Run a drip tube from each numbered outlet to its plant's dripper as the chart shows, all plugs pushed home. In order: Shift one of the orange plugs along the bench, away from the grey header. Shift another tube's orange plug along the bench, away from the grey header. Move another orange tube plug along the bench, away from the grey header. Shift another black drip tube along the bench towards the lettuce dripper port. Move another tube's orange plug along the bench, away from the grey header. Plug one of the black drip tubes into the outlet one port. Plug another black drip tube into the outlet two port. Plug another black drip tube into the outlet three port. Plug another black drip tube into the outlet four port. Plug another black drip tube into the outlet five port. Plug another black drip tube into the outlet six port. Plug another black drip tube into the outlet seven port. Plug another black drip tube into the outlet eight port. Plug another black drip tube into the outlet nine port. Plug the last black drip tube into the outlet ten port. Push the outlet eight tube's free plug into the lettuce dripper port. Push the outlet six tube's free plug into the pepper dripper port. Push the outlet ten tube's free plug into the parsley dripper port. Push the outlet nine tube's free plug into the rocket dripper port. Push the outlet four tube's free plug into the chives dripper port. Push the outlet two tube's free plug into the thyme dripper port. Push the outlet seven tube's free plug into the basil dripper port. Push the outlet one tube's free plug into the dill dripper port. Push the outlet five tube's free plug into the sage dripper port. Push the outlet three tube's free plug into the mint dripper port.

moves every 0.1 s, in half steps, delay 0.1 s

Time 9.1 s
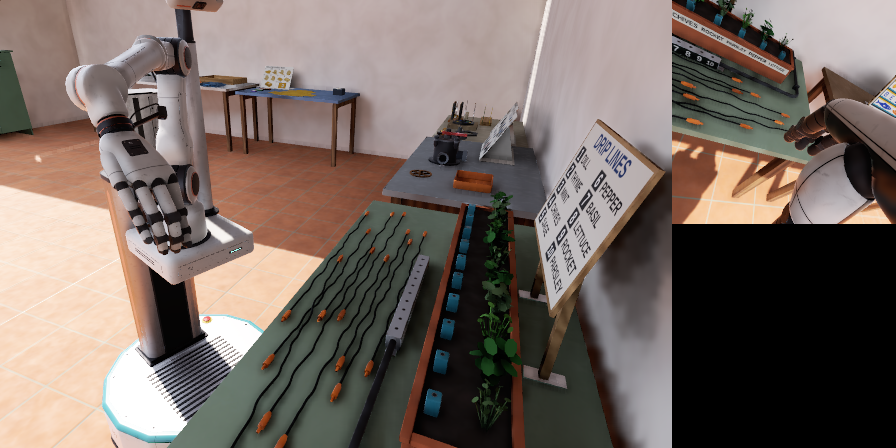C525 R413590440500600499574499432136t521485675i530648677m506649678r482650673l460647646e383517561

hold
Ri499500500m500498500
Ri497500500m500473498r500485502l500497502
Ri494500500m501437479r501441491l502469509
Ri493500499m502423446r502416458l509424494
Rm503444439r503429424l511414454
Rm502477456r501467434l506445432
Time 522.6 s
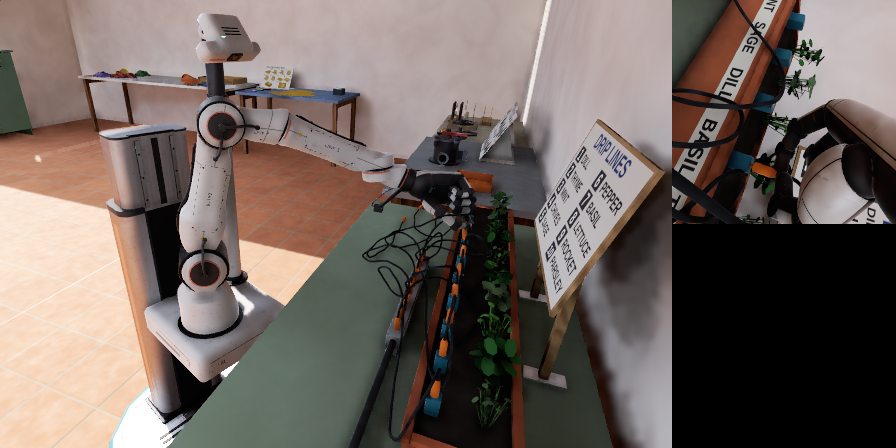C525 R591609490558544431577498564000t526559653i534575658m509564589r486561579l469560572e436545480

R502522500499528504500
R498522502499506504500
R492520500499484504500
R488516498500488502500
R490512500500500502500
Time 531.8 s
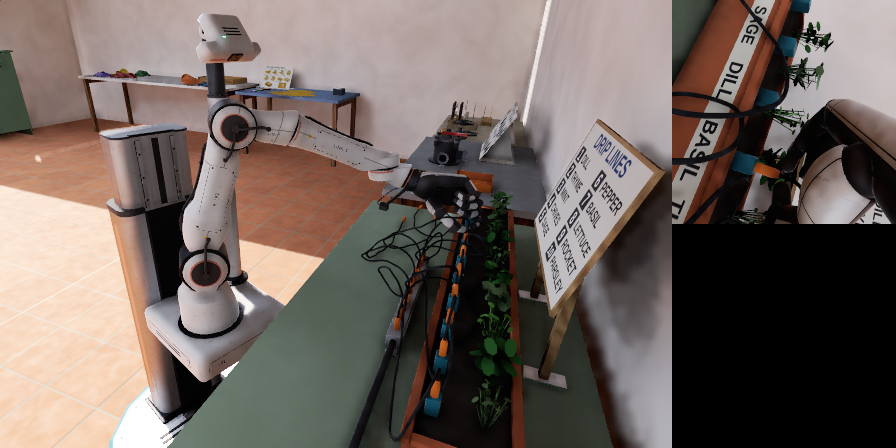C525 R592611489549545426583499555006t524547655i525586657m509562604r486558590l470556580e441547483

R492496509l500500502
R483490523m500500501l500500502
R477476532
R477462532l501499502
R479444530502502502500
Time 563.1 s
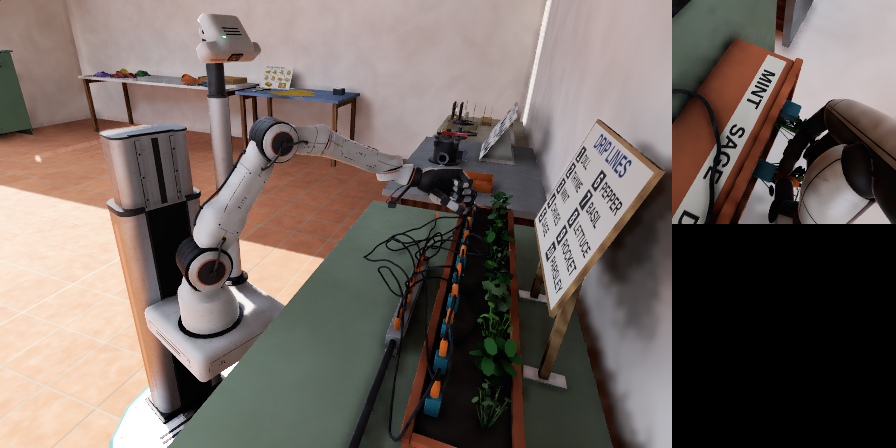C525 R608617533562532429575501566000t523554654i528580657m509564589r485561579l469560572e462559502

hold
R496504497500508500500
R496508497500512500500
R495512497500498500500
R493512494500480502500
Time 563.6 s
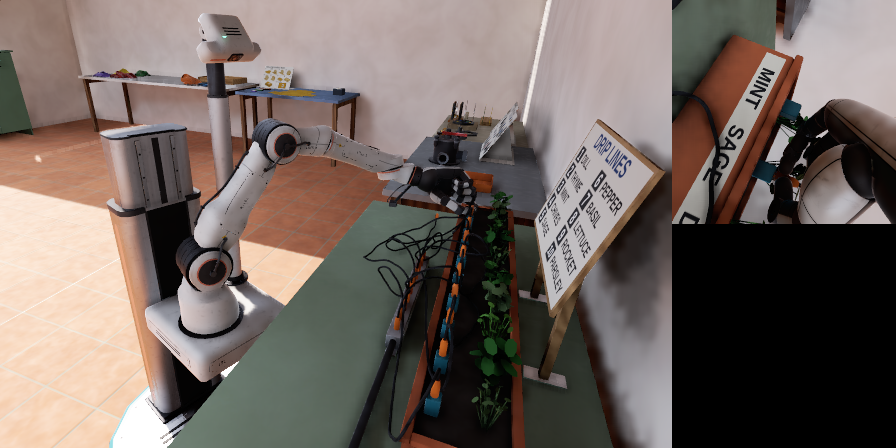C525 R608617533558532425579501562000t524554654i528580657m509564589r485561579l469560572e463561504

R493512492500474502500
R493512494500482502500
R496508497500502502500
R500504500500520502500
R498504500500518502500
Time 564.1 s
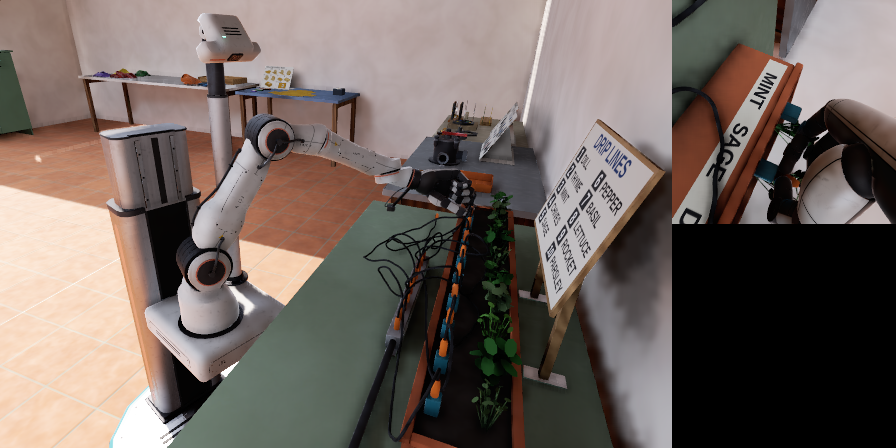C525 R608617533567532433571501571000t525555654i528580657m509564589r485561579l469560572e460558500

R496504499
hold
hold
Rt503507496i500492496
Rt500501500i500499500
Rt500499500i500501500
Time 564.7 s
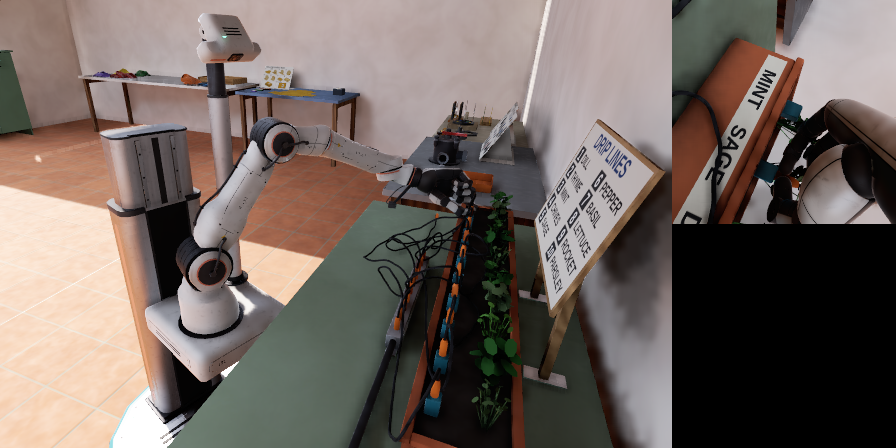C525 R608617533561532428576501565000t525554655i527580657m509564589r485561579l469560572e462560503

Rt500498500i501502500
Rt500497500i500502500
Rt500496500i500503500
Rt500495500i499505500m500498506r500498505l501497503
Ri499505500m500497510l500498504
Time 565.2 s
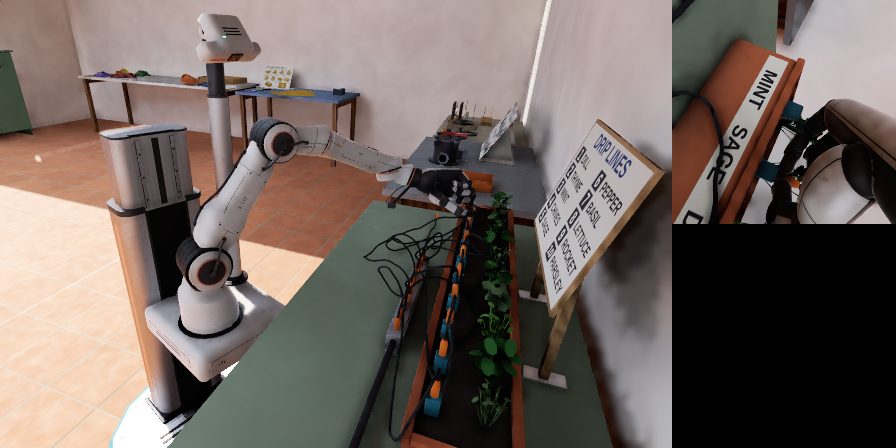C525 R608618533561532428576502565001t525551655i527583657m509564589r485561579l469560572e462560503

Ri498505500m500497511r500497510l501497508
Ri498503500m499500509r500499506l501500505
R492496507i498502500m499501507r500500505l501500503
R479490520m500500503r500500503l501500502
R474476529i500498500m500501503r500500503l500500502
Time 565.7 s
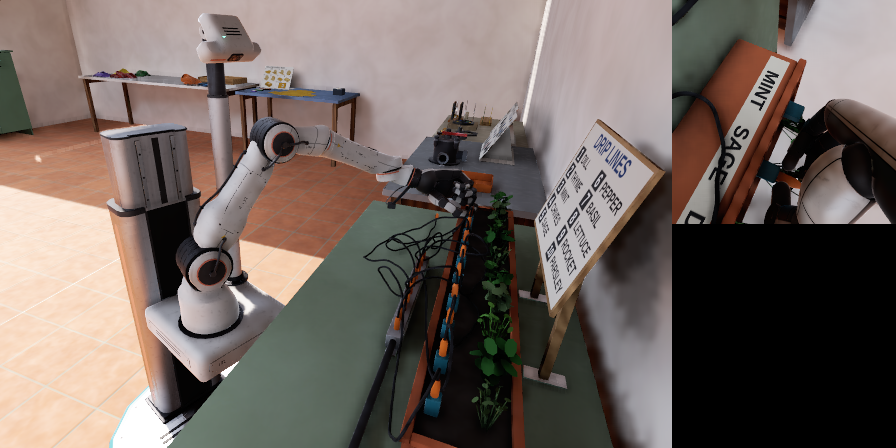C525 R607618534561532428576502565006t525547655i525588657m509561603r486558589l469557580e462560503

R474460527r500500503l500500502
R478440526502502500500i500497500r500499502l500500502
R483422523508504502500
R488430528520506502500r500499501l501499502
R494466529532508503500
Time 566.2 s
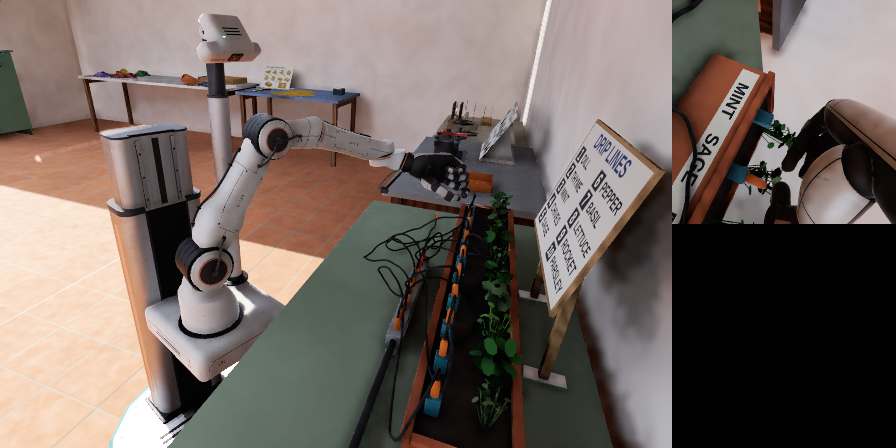C525 R601603542560536428577499564005t525547655i525586657m509562605r486557593l469556583e457557504

R500500531540510504500
R502512531542510503500
R500514531545508501500
R500518531545506499500
R500518531545504499500
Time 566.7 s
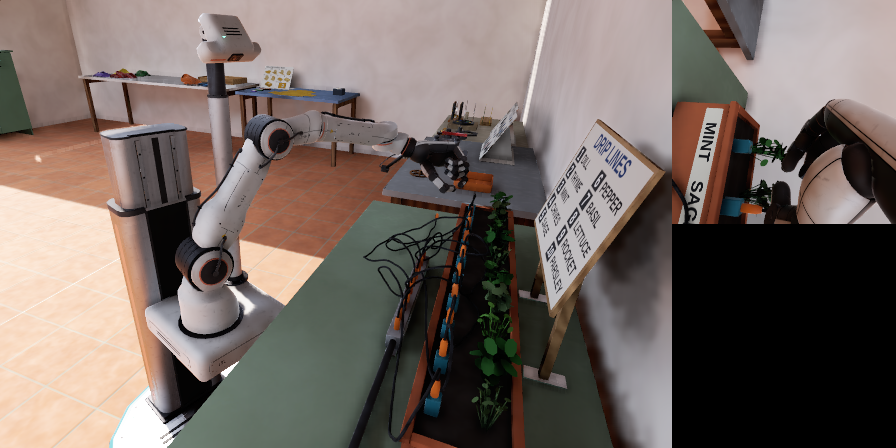C525 R600605551553560440582482554005t525548655i525586657m509562605r486557594l470556584e459559505

R499520533545504499500
R499522535545504499500
R501524537545504501500
R501526537544504505500
R500532539543506509500
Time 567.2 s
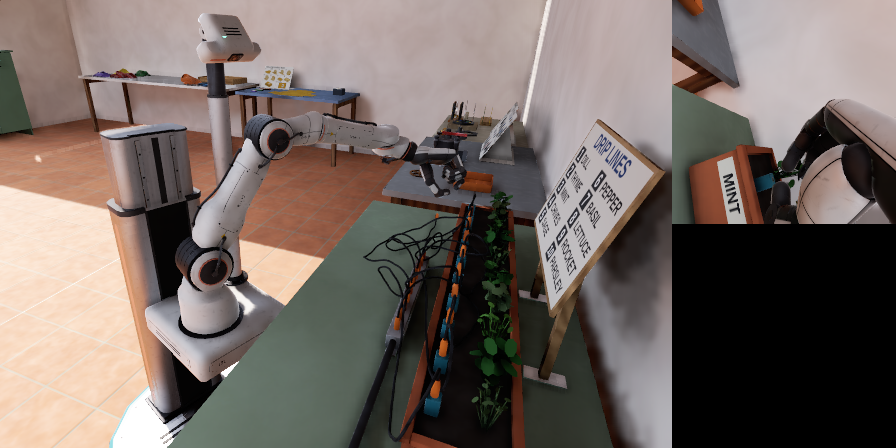C525 R601612562551580468584462538005t525548655i525586657m509562605r486557594l470556584e459558504

R500536541542508513500
R501538543539508516500
R502536541537510518500
R501538537537514520500
R501538533536516522500
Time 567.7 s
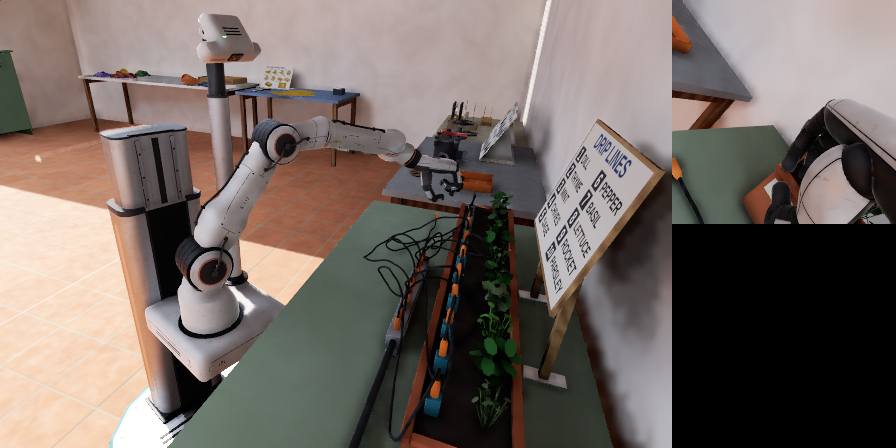C525 R600623576538593497592463516005t525548655i525586657m509562605r486557594l470556584e463562507

R502536531534518523500
R500536531534518521500
R500534531535518519500
R500534529535520518500
R498536528536522516500
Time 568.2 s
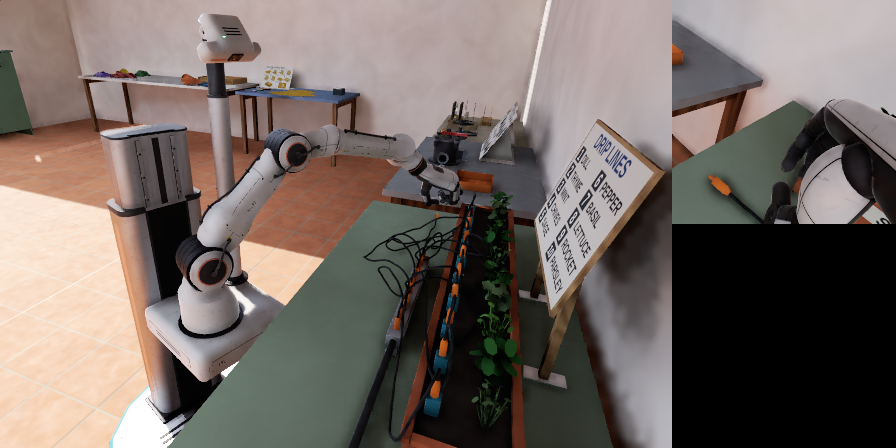C525 R600634586520595524598482491005t525548655i525586657m509562605r486557594l470556584e470568510

R498536528534522511500
R499538526531520510500
R499540522523514507500
R499540514512508502500
R499530506
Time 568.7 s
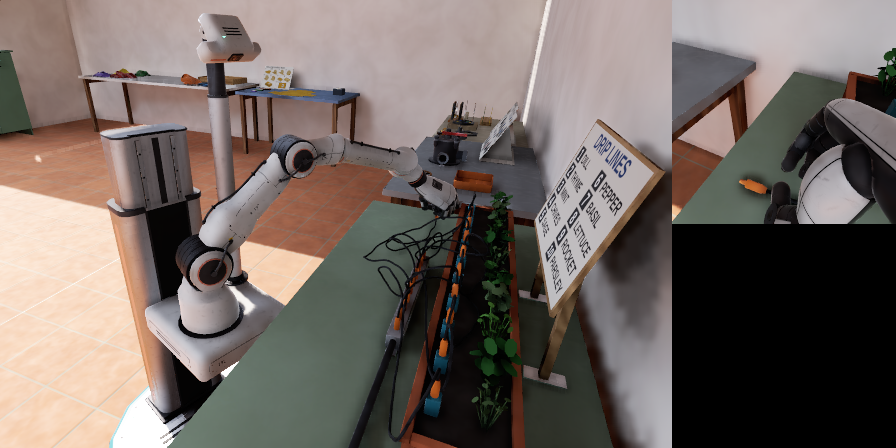C525 R600644595515587548595499470005t525548655i525586657m509562605r486557594l470556584e473573512

R500514502
hold
hold
hold
R504502511
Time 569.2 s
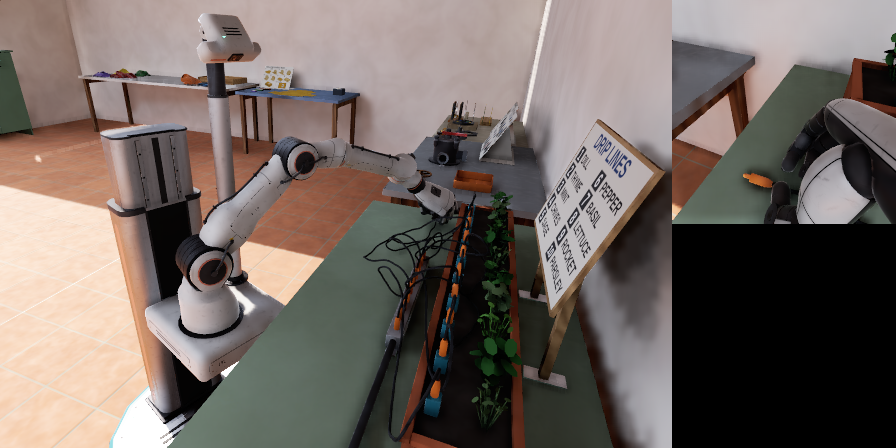C525 R600649596516586549595500469005t525548655i525586657m509562605r486557594l470556584e474574513

R507508524
R510514531500502500500
R508512528
R505512517
R502512509
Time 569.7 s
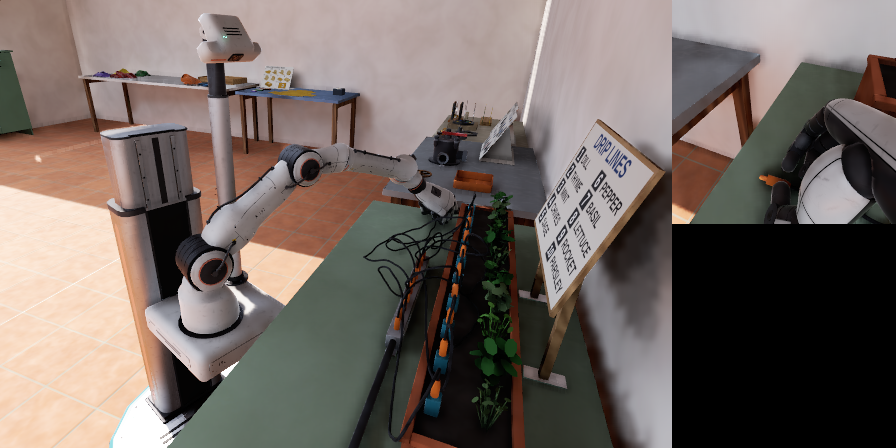C525 R602652603516586548595500468005t525548655i525586657m509562605r486557594l470556584e477581518

R500514502
R498512500
R498506498
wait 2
Rt500504500i501495500
hold
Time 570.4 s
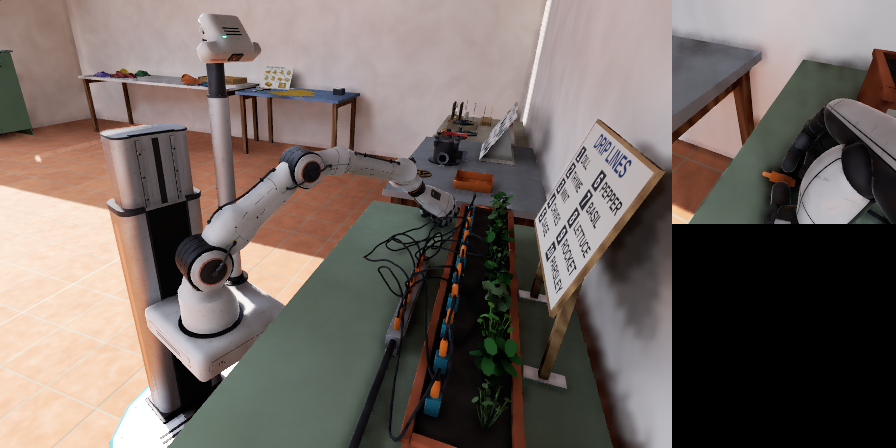C525 R603654604517586549595500468005t525548655i525586657m509562605r486557594l470556584e478582518

Rt499504500i500495500
Rt499503500i500495500
Rt499503500i500498500
Rt500502498i501497498m500500499r500500499l500500499
Rt500506496i501493496m500500495r500500496l501501497
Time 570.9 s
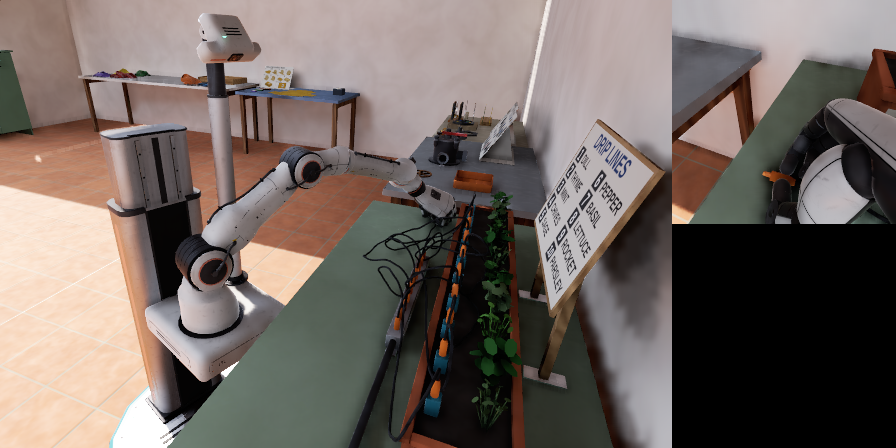C525 R603654604516586549595500468000t525551655i526580657m509562605r486557594l470556584e478582518

Rt501509495i502490494l501501496
R498496498m500500495r500500496l501501496
R498488498t500506498i501494497m500500496r500500496l501501497
R500476500t500504499i500497499m500500496r500500496l501501497
R500468500m500500496r500501496l500501497
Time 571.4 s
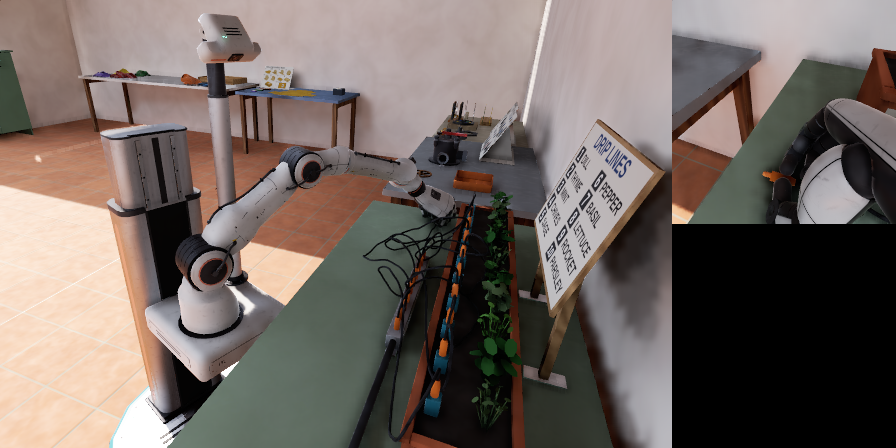C525 R603654604516586549595500468000t525552654i526579655m509562599r486557588l470557579e478581518

R498464500m500500496r500501496l500500497
R498464500i501496498m500500496r500501496l500501497
R498466500m500500496r500501496l500501497
R498474498m500501496l500501497
R498484498r499502498l500501498
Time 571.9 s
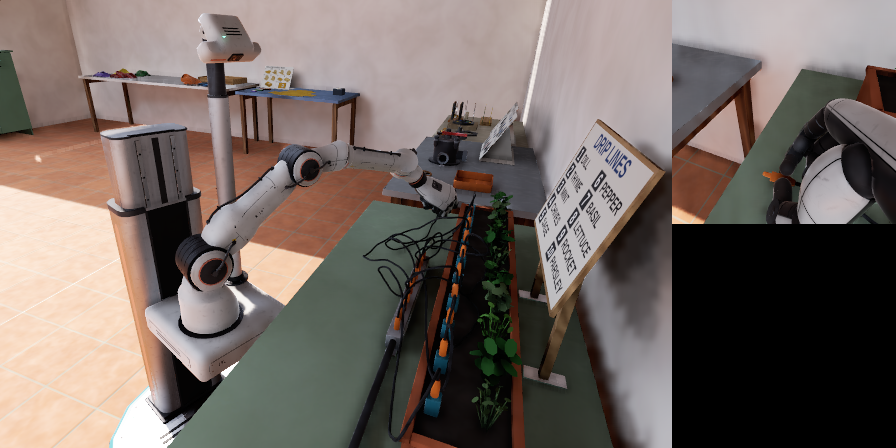C525 R603645604516586549595500468000t525552654i526579656m509562592r486558582l469559574e477580518

hold
hold
Rm500501499r500502499
hold
R498484500
R498460500
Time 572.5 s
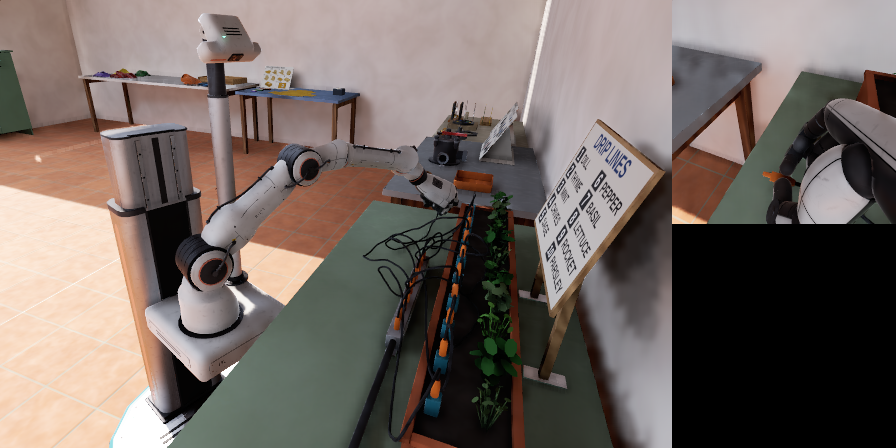C525 R603644604516586549595500468000t525552654i526579656m509564589r486561580l469560572e477580517

R499438494495498497500t501505498i500495498
R503426486485490493500
R504430480478484487500i501496499
R506448473471480484500
R507460469465476481500t501506498i501495498
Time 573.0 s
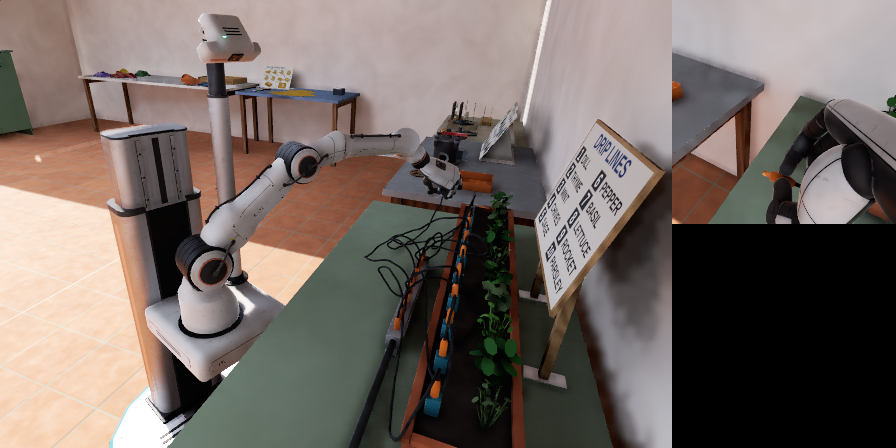C525 R604628600519590539597490476000t525553654i526579656m509564589r486561580l469560572e476578517

R507462469466476477500t501507497i501494497
R505460468469478473500t501508496i501492496
R505462466469480471500t501509496
R505462464467482471500t502510495i502490495
R506460460467482471500
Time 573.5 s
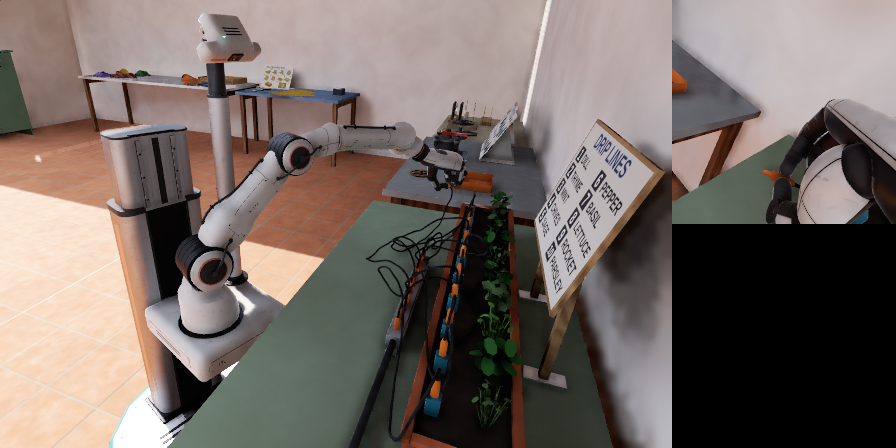C525 R607618590536592515593463504000t525553654i526579657m509564589r486561580l469560572e471571513

R509458459467484473500t501511495i502489495
R509456455464486476500
R509458455461488480500
R510462453458488485500
R509466455457490493500
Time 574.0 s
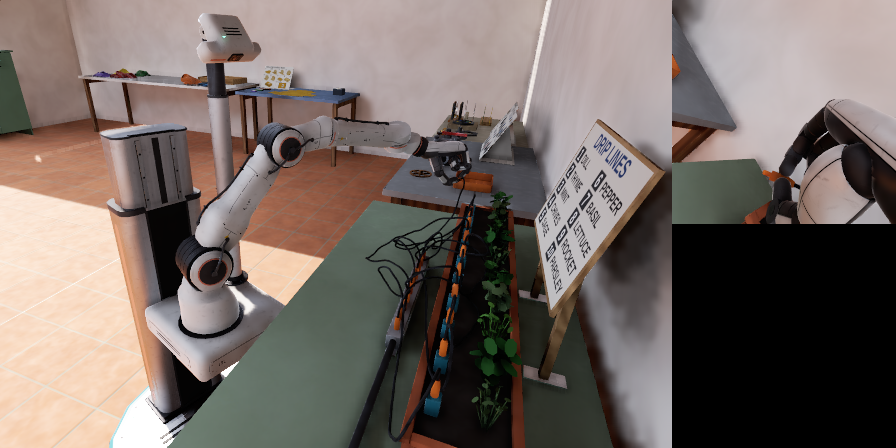C525 R611605576556582488579450535000t525553655i526578657m509564589r486561580l469560572e465563507

R509470457454492497500
R508474463453492498500
R507478467453492498500
R507480469453492498500
R507480469454490497500
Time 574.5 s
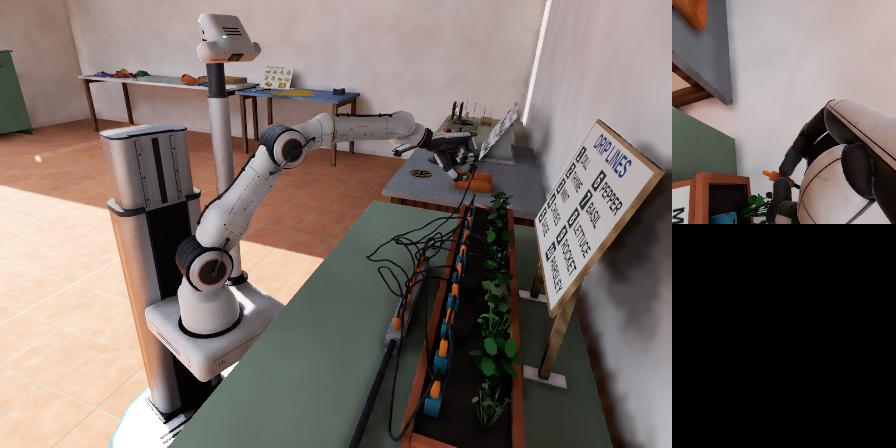C525 R614599565560571462575467558000t525553655i526578657m509564589r486561580l469560572e467565507

R506482471456488495500
R505482468457486493500
R504494470458486493500
R503512474465488493500
R501532484475492493500
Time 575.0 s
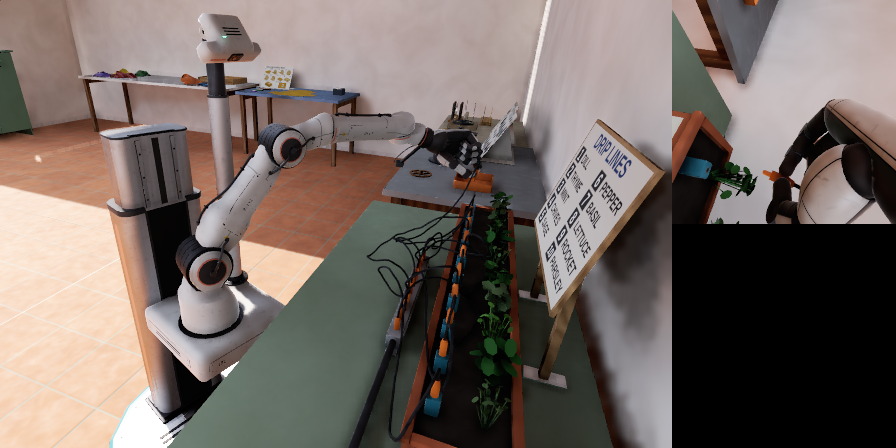C525 R616595556569547445566491575000t525553655i526578657m509564589r486561580l469560572e466564507

R500542492t502510495i502491495
R498534498498498500500t501509496i501492496
R498516498t502510495i502491495
Rt501509496i501492496
Rt501508496i501493496
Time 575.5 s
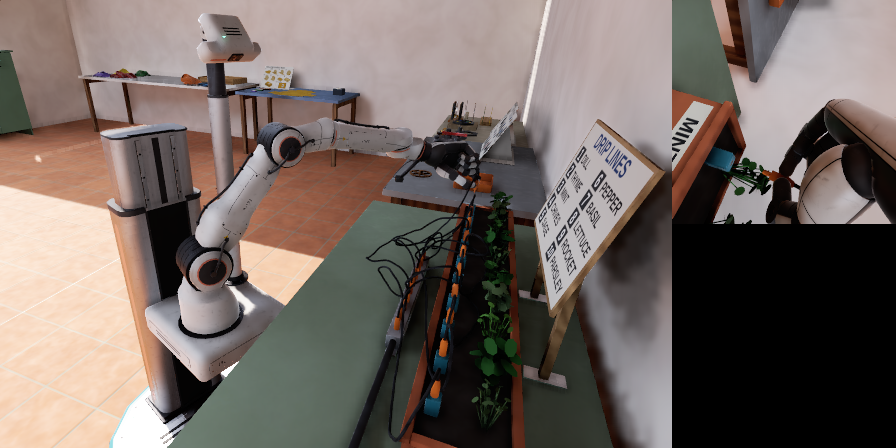C525 R617602555572541444563495577000t525553655i526578657m509564589r486561580l469560572e466563506

Rt501505497i501496497
hold
Ri501496498
hold
R498500500
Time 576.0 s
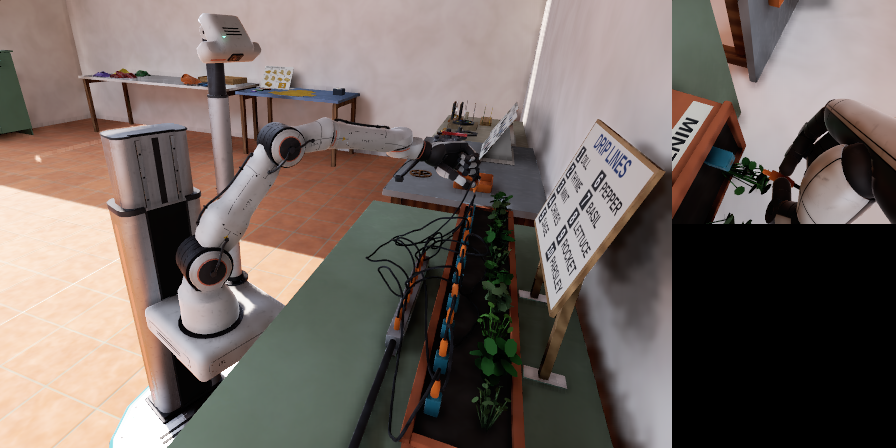C525 R617602555572542444563495577000t526552654i526579656m509564589r486561580l469560572e466563506

R498506500498500500500
R498516500494500499500
R500522502493500496500
R500524502493500496500
R498522502492500498500t500506498i500495498
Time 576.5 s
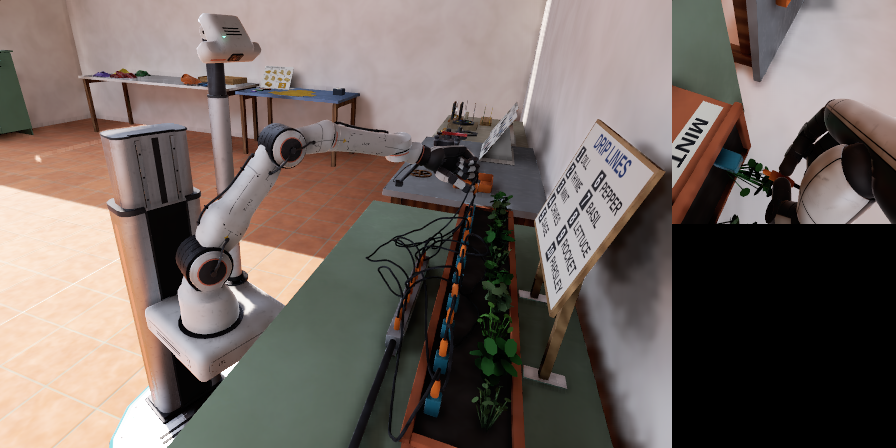C525 R617606555572538442563497577000t526553654i526579657m509564589r486561580l469560572e466564507

R498520502492500498500t500505498
R498518500493500496500i501495498
R498520500495502497500
R498514500496502499500t501506497
R498506500498500500500
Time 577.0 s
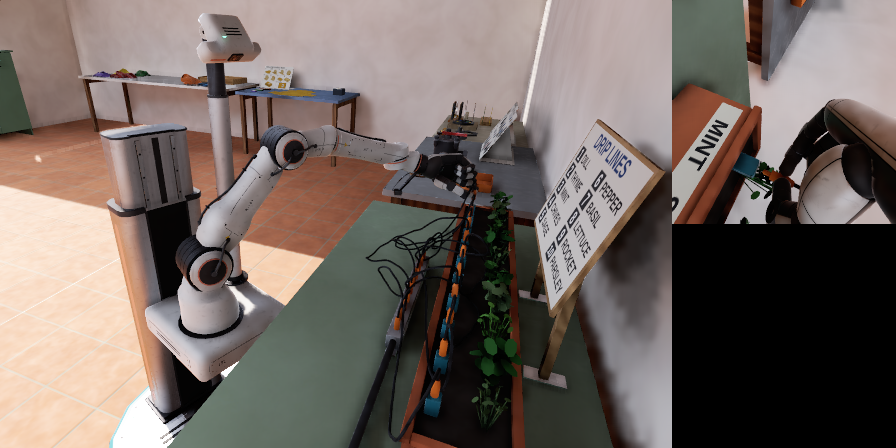C525 R617612556572533440564501577000t526553655i526578657m509564589r486561580l469560572e467566509

hold
R498496498
hold
R500500498
R500502498
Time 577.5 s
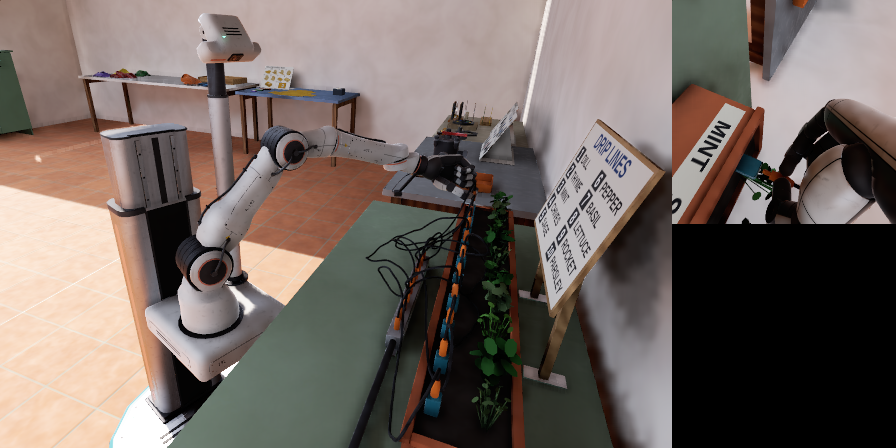C525 R617612556573533440564501577000t526553655i526578657m509564589r486561580l469560572e468566509

R500504498
R498504498
R498506498
R498504498
hold
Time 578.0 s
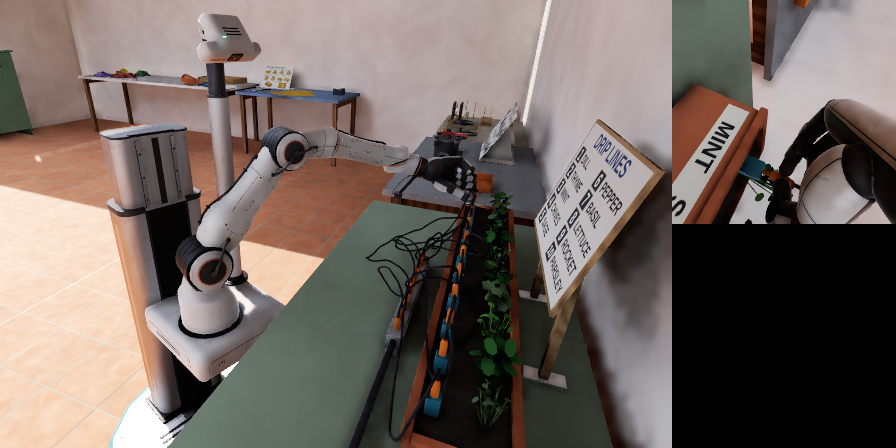C525 R617613555573533440564501577000t525553655i526579657m509564589r486561580l469560572e468566509

Rt501507497i501494497
Rt501508496i501492496
Ri501493496
R498500500
Rt501509496i501492496
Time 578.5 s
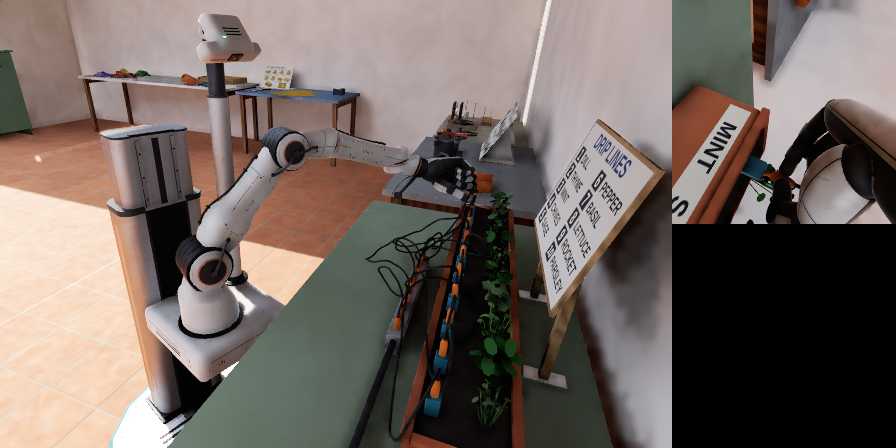C525 R617614555573533439564501577000t525553655i526578657m509564589r486561580l469560572e468566509

Rt502510495i502491495
Rt502511495i502490495
Ri502489494
Rt502512494
R500502500498504500500t502515493i503487493
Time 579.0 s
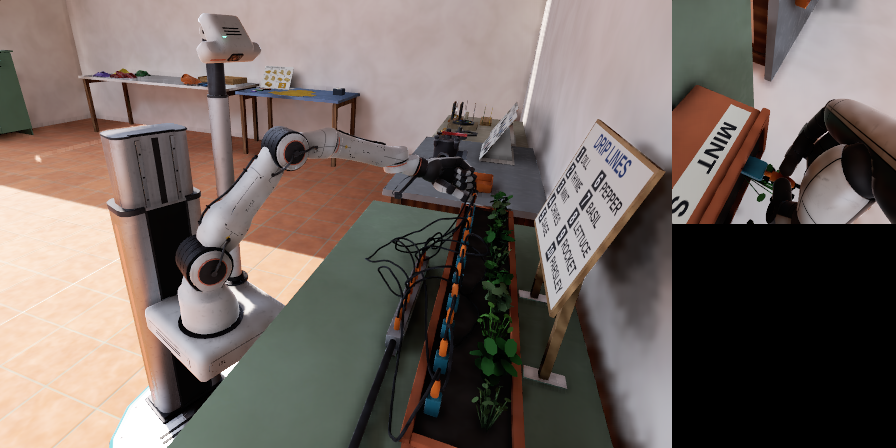C525 R617614555573533439564501577000t525553655i526578657m509564589r486561580l469560572e468566509

R500506500498512500500i503486492
R498510498500502500500t502516492
R495514495500484500500t502515492
R493512492500472500500
R493514492502472500500
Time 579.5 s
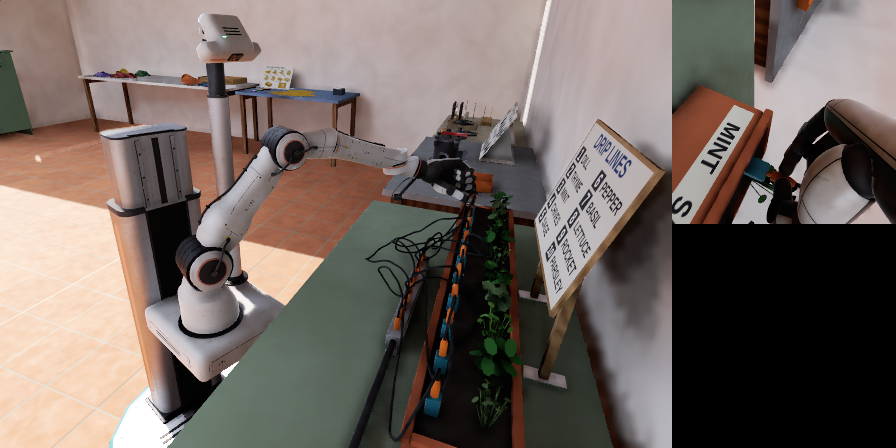C525 R617615555575532442560502580000t525553655i527579657m509564589r486561580l469560572e468566509

R495516493502490502500
R499516496500514502500
R502516500500528502500
R504516501500532502500
R500516498498514502500
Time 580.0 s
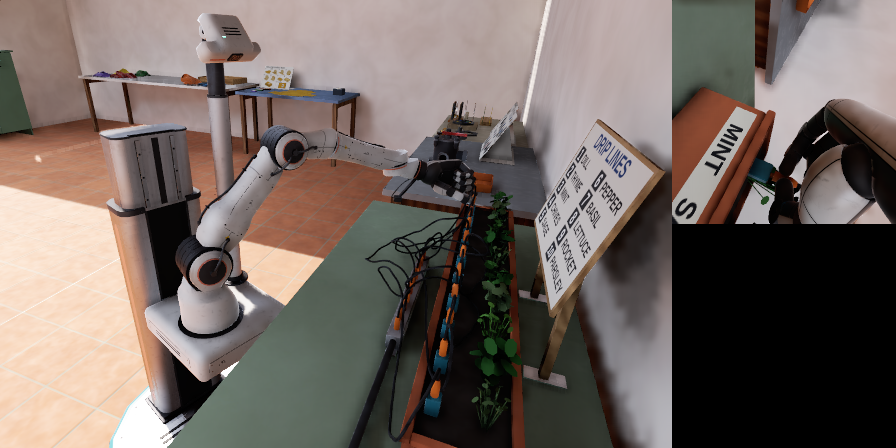C525 R617616555571533437566501575000t523554654i527579657m509564589r486561580l469560572e469568510

R496516497498490500500
R495512495500486500500t506515493
R498506498500496502500
hold
R498500500500502500500
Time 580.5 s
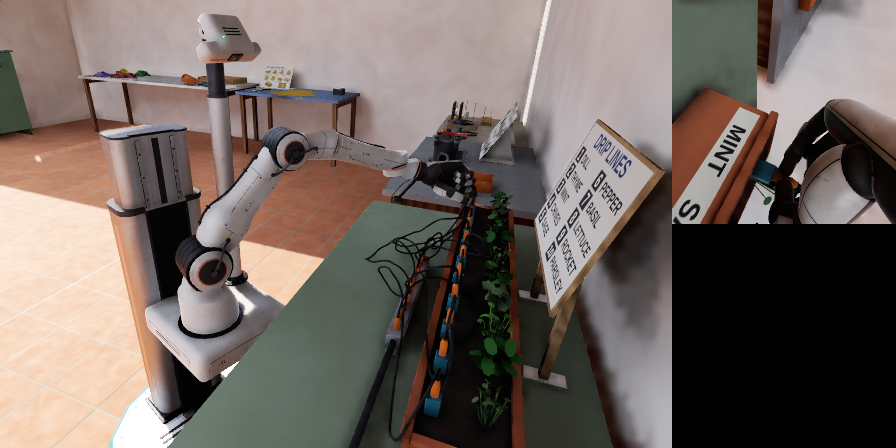C525 R617617555573533440563502578000t523553654i527579657m509564589r486561580l469560572e468566509

hold
hold
R498504498500506500500
R498506498500510500500
R496510497498498500500t506515492
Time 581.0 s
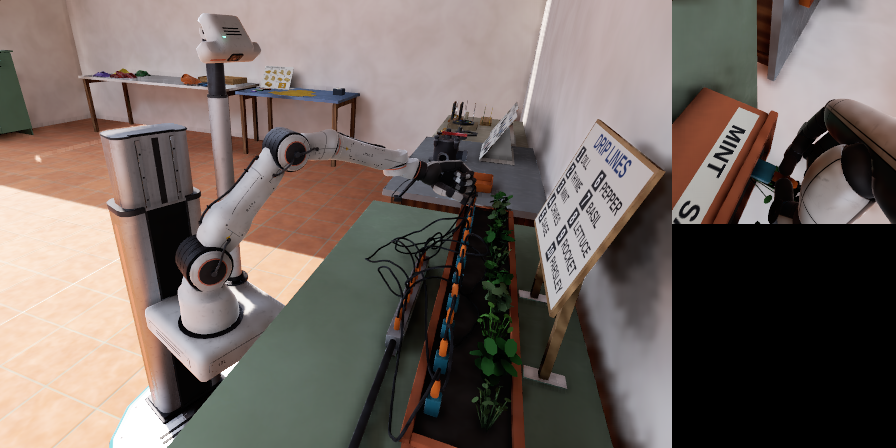C525 R617617555571533438565501576000t523554655i527579657m509564589r486561580l469560572e469567510

R495510495498486500500
R495510495500482500500
R497510495500486502500
R498506498500502502500
R500502500500514502500
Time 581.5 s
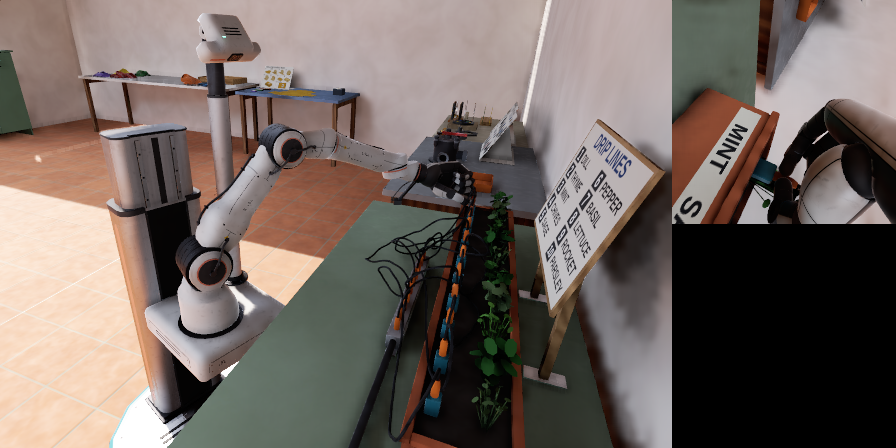C525 R617617555577532445558502582000t524554654i527579657m509564589r486561580l469560572e467564507

R500502500500512502500
R498502500
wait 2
Rt503508496i501492496
Rt500500501i500499500
Rt500499500i500501500
